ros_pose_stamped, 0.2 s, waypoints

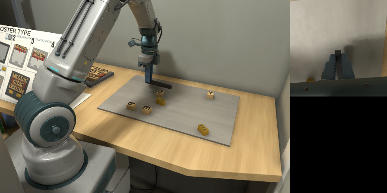R 571 -117 59, 0 -1 -100, 98 -17 0, 11. Base. Camera -306 -354 503, 83 24 -51, 28 -96 2
pose: {position: {x: 0.5707, y: -0.1169, z: 0.0591}, orientation: {x: 0.766, y: 0.642, z: -0.004, w: 0.004}}
gripper: {position: 0.0111}
base: {forward: 0.0000, left: 0.0000, turn_left: 0.000}

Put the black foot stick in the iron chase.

pose: {position: {x: 0.5705, y: -0.1005, z: 0.0804}, orientation: {x: 0.768, y: 0.641, z: -0.002, w: 0.002}}
gripper: {position: 0.0072}
base: {forward: 0.0000, left: -0.0001, turn_left: 0.000}
